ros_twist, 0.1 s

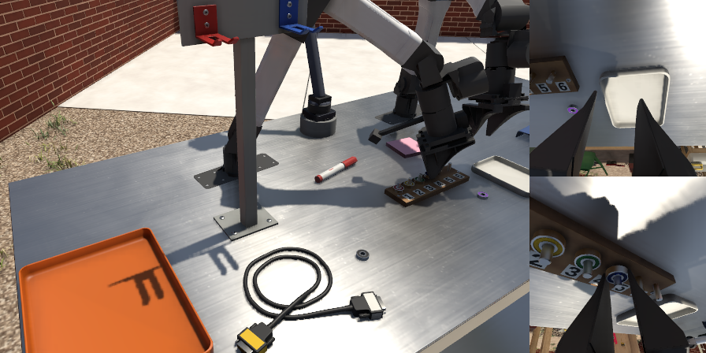R 349 19 829, 28 31 -91, -74 68 0, 21. L 353 178 884, 25 -11 -96, 41 91 0, 42. Camera 765 -709 1276, -70 49 -52, 57 82 0

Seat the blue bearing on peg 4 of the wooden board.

right_twist: {linear: {x: 0.000, y: 0.000, z: -0.007}, angular: {x: 0.00, y: 0.00, z: 0.00}}
right_gripper: {position: 0.011}
left_twist: {linear: {x: 0.000, y: 0.000, z: 0.000}, angular: {x: 0.00, y: 0.00, z: 0.00}}
left_gripper: {position: 0.042}
